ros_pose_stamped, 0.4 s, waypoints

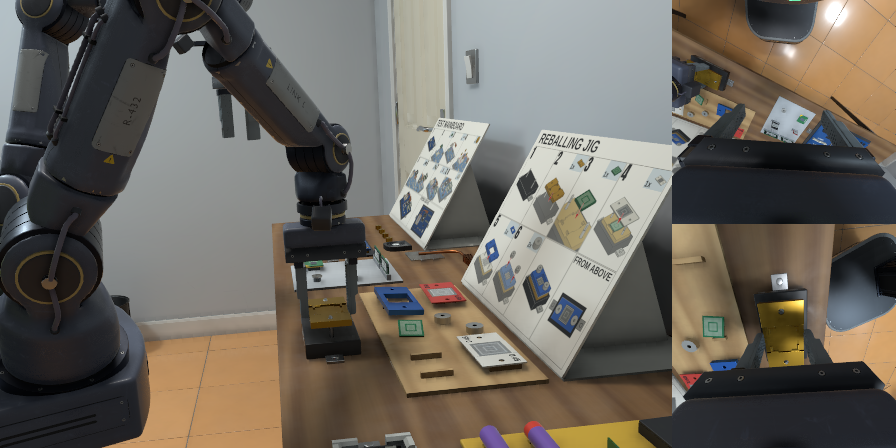R 407 -216 53, 0 0 -100, -92 39 0, 55. L 396 48 294, 0 0 -100, 0 100 0, 110. Camera -1 -1025 349, 46 87 -19, 88 -48 -6
right_pose: {position: {x: 0.4071, y: -0.2164, z: 0.0526}, orientation: {x: 0.553, y: -0.833, z: -0.002, w: 0.001}}
right_gripper: {position: 0.0555}
left_pose: {position: {x: 0.3961, y: 0.0475, z: 0.2940}, orientation: {x: 0.000, y: -1.000, z: -0.001, w: 0.001}}
left_gripper: {position: 0.1100}

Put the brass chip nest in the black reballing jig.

right_pose: {position: {x: 0.4071, y: -0.2164, z: 0.0466}, orientation: {x: 0.552, y: -0.834, z: -0.002, w: -0.001}}
right_gripper: {position: 0.0456}
left_pose: {position: {x: 0.3955, y: 0.0471, z: 0.2930}, orientation: {x: 0.000, y: -1.000, z: 0.000, w: 0.001}}
